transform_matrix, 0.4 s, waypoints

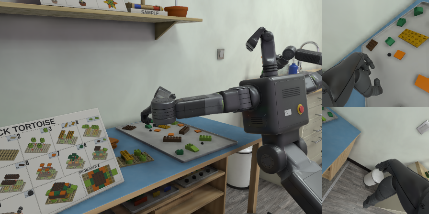R 321 -388 1003, 0 0 -100, 100 0 0, 96, tips 15 -12 123, 21 106 124, 4 106 125, -13 107 122, -28 104 102. L 543 354 801, 0 0 -100, -99 -16 0, 18, tips 16 -23 106, 17 -70 108, 6 -44 74, -10 -40 66, -22 -39 60. Base. Camera -657 1149 1254, 79 -57 -23, -58 -81 0
right matrix: 0.000 1.000 0.000 0.321 1.000 0.000 0.001 -0.388 0.001 0.000 -1.000 1.003; gripper: 0.096; thumb: 0.015 -0.012 0.123; index: 0.021 0.106 0.124; middle: 0.004 0.106 0.125; ring: -0.013 0.107 0.122; little: -0.028 0.104 0.102
left matrix: 0.162 -0.987 -0.002 0.543 -0.987 -0.162 -0.001 0.354 0.001 0.002 -1.000 0.801; gripper: 0.018; thumb: 0.016 -0.023 0.106; index: 0.017 -0.070 0.108; middle: 0.006 -0.044 0.074; ring: -0.010 -0.040 0.066; little: -0.022 -0.039 0.060
base: 0.000 0.000 0.000

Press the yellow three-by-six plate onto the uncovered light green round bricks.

left matrix: -0.289 -0.957 0.003 0.620 -0.957 0.289 0.001 0.251 -0.001 -0.002 -1.000 0.800; gripper: 0.019; middle: 0.007 -0.044 0.074; ring: -0.009 -0.040 0.065; little: -0.021 -0.040 0.059
